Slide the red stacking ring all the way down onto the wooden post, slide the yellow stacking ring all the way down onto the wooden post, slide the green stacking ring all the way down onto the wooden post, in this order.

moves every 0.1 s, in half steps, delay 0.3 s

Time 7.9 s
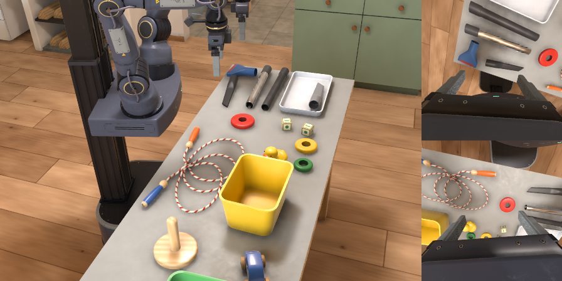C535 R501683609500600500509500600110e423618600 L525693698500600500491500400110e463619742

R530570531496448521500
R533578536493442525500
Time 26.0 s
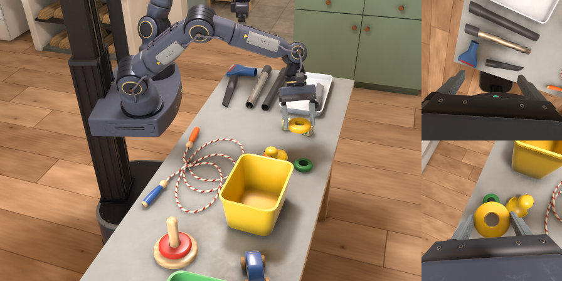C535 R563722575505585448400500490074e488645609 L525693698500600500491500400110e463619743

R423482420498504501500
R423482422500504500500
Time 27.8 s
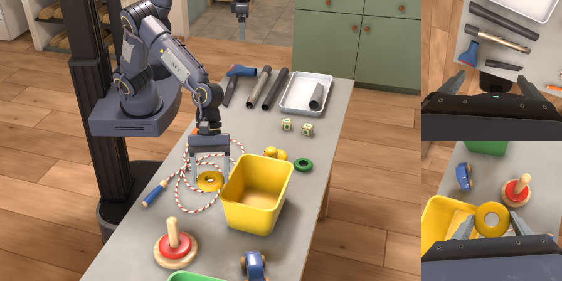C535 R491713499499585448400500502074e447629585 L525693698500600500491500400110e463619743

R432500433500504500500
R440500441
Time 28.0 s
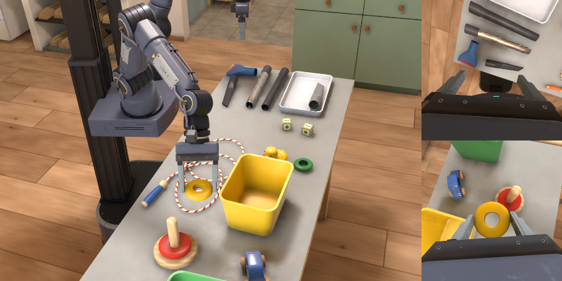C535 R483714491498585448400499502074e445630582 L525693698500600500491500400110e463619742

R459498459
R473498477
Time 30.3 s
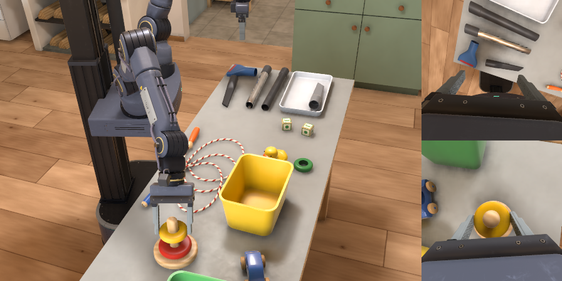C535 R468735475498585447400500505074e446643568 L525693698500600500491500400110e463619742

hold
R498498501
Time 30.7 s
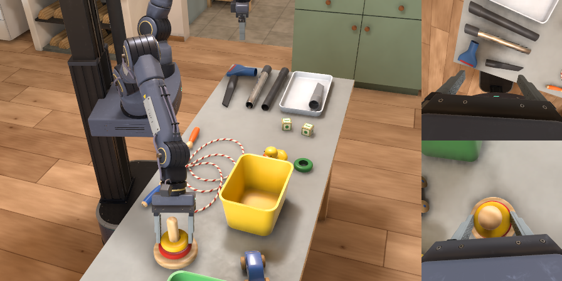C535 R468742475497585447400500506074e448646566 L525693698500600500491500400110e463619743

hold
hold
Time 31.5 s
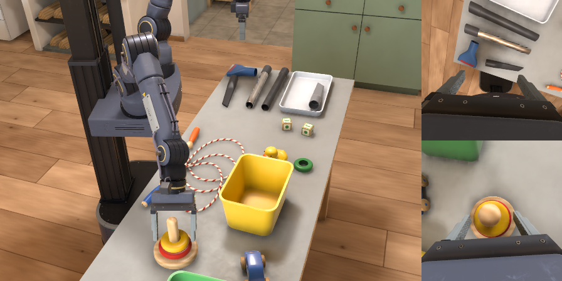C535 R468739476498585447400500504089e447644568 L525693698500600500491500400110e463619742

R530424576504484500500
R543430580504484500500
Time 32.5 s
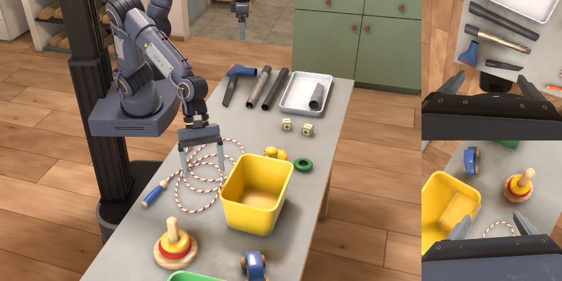C535 R492712512511588453403500477089e437624589 L525693698500600500491500400110e463619742

R595498564503482503500
R595498566503482503497
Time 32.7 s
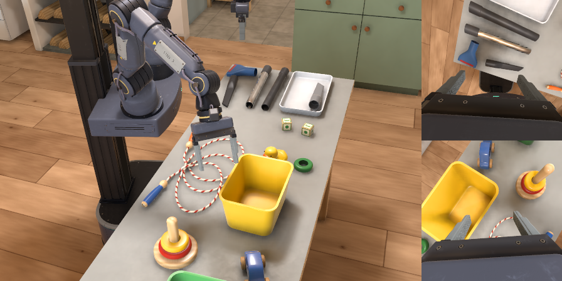C535 R502712518513588455404500471089e439625589 L525693698500600500491500400110e463619742

R595498564503482501497
R594498562504482500500
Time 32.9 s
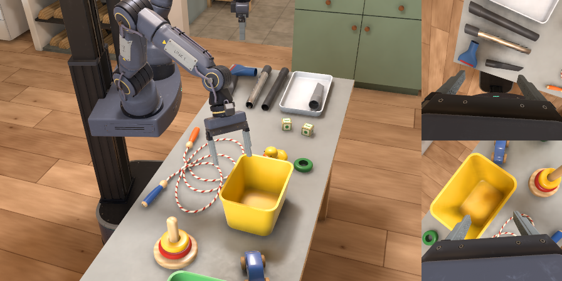C535 R512712524516589458406500465089e443626588 L525693698500600500491500400110e463619742

R593498560504484500500
R594500562503484501500
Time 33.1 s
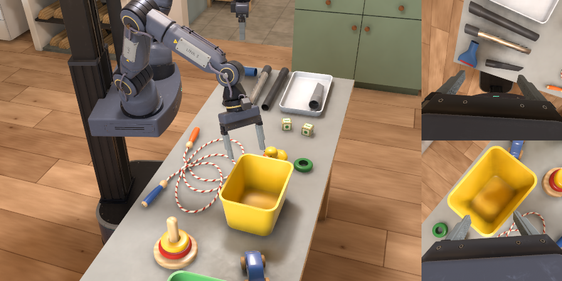C535 R522712531517590460409499459089e448627588 L525693698500600500491500400110e463619742

R594504562503482501500
R591512561503482501500
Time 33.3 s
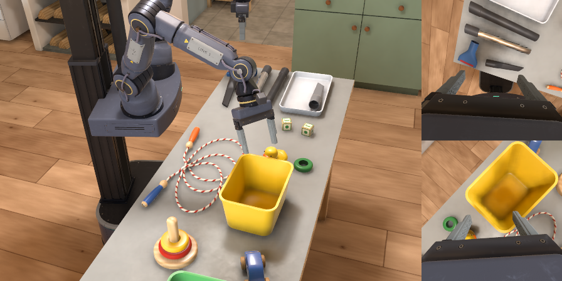C535 R535712539520591463412500452086e456631587 L525693698500600500491500400110e463619743

R585528557503480501500
R573542549503480503500
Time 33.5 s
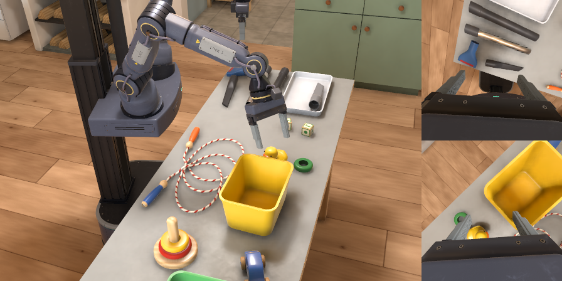C535 R542712544521591465414499448086e460632588 L525693698500600500491500400110e463619743

R560560540503482503500
R546574531503482501500
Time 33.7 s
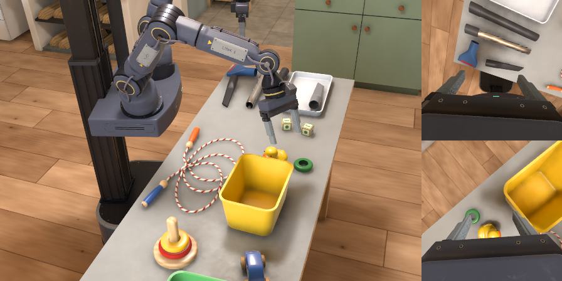C535 R552714550522592467418500443086e466636588 L525693698500600500491500400110e463619743

R528576519503484501500
R513570510503488501500
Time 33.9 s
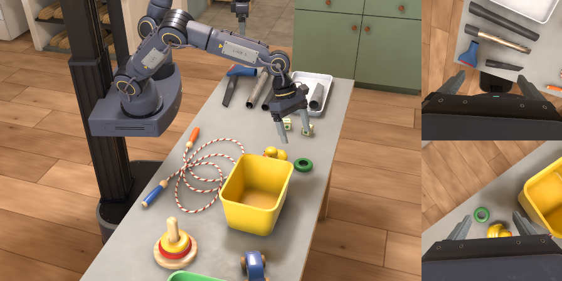C535 R560718556523592470422499437086e473641589 L525693698500600500491500400110e463619743

R505556507502492499500
R502534504
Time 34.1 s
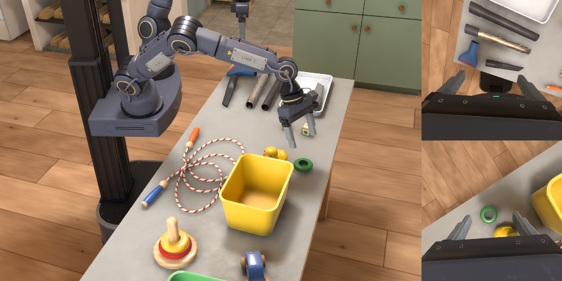C535 R566726559524593473427499432086e478646588 L525693698500600500491500400110e463619743

R499514503500498500500
hold
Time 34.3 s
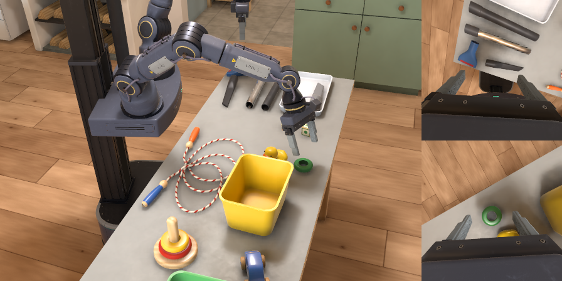C535 R568734560525594475430499428086e481650587 L525693698500600500491500400110e463619743

R498498501
hold
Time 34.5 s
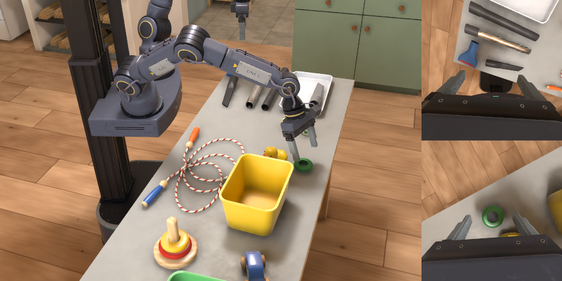C535 R568738560526594475431500427086e482651587 L525693698500600500491500400110e463619743

hold
hold
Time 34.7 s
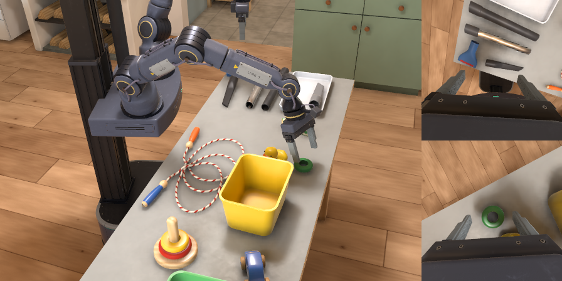C535 R568739560525594476432499427086e482652587 L525693698500600500491500400110e463619743

R498508501
R496520502
R496540502
R496550502
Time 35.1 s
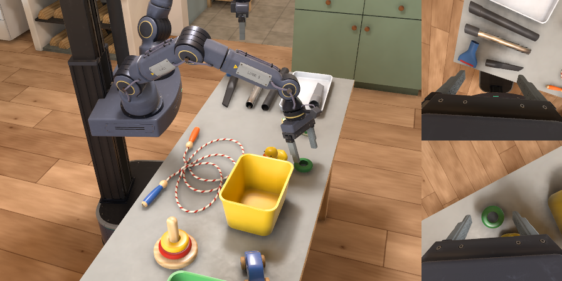C535 R568739560525594476432500427086e482652586 L525693698500600500491500400110e463619743

R496546502500498500500
R496528502
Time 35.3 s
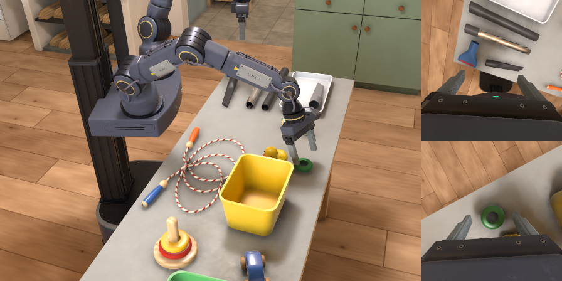C535 R568742560525594476432500427086e483653586 L525693698500600500491500400110e463619743

R498512501
R498502501
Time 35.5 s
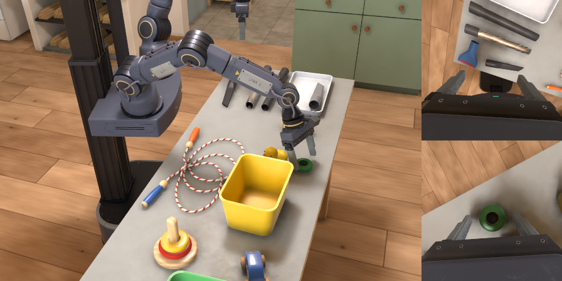C535 R568748560525594476432499427086e484655586 L525693698500600500491500400110e463619743

hold
R498498501499500498465
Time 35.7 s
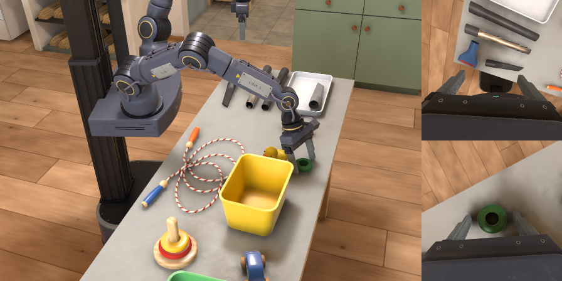C535 R567751561525594476432500426086e485656586 L525693698500600500491500400110e463619743

hold
hold
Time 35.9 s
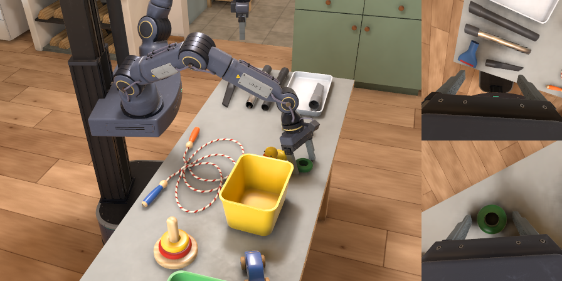C535 R567751561525594476432500426086e485657586 L525693698500600500491500400110e463619743

hold
hold
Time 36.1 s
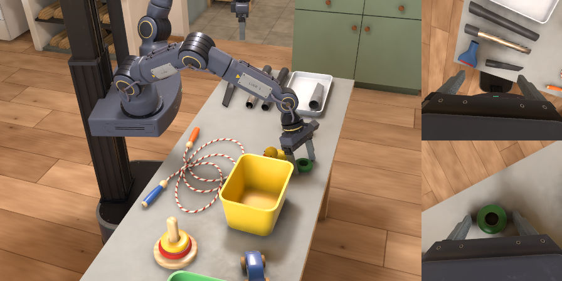C535 R567751560526593476432500426086e485656586 L525693698500600500491500400110e463619743

hold
hold
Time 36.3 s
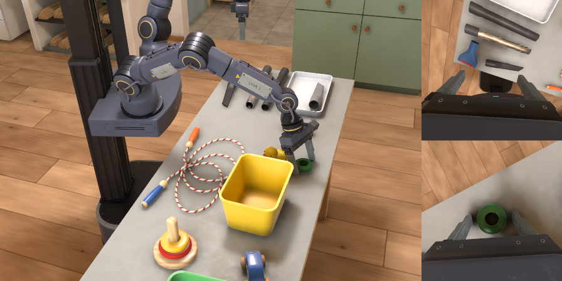C535 R568751560526593476432500426077e485656586 L525693698500600500491500400110e463619743

hold
hold
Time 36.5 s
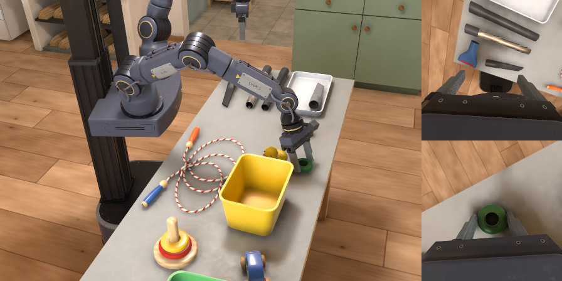C535 R568751560526593476432500426061e485656586 L525693698500600500491500400110e463619743

hold
R499486503500502500500
R498472501500504500500
R498446501500506500500
R495424498500508500500
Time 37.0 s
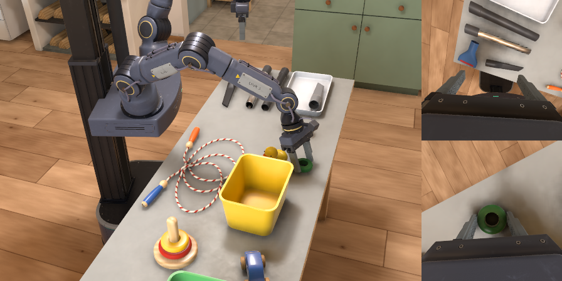C535 R567751560526593476432500427061e485656586 L525693698500600500491500400110e463619743

R485404491500512500500
R472398481500514500500
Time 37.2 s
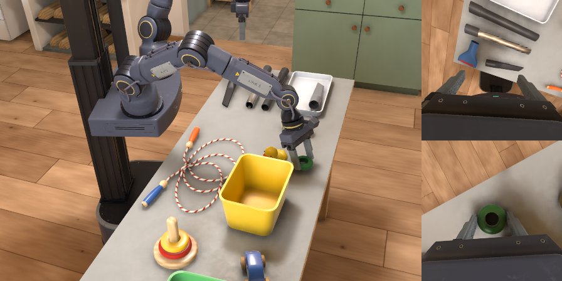C535 R567747560526593475431500428061e484655586 L525693698500600500491500400110e463619743

R458402468500516500500
R446412455500518500500
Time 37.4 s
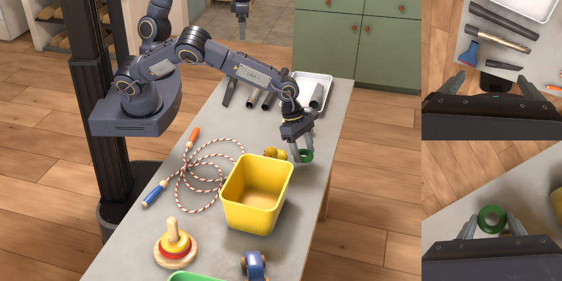C535 R567739560525593474429500430061e483652587 L525693698500600500491500400110e463619743

R433430444501520502500
R424448439501520502500
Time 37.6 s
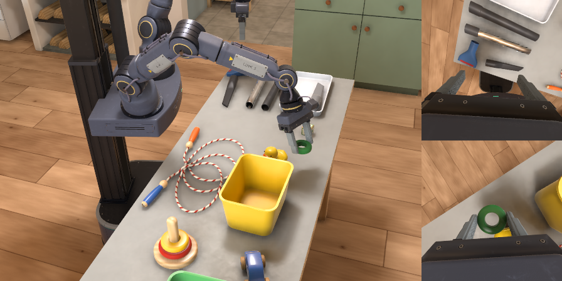C535 R564728558524593473425500434061e479647587 L525693698500600500491500400110e463619743

R416462431500520500500
R413476428500520500500
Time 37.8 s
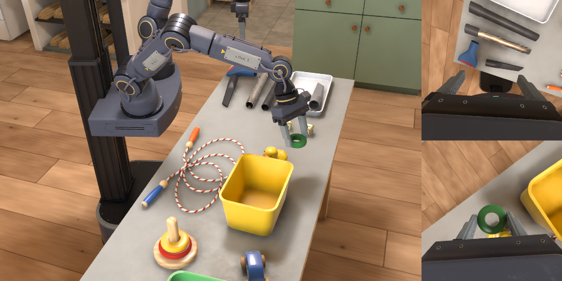C535 R558719552522593472421500439061e473642587 L525693698500600500491500400110e463619743

R412490426500520500500
R410496425500520500500
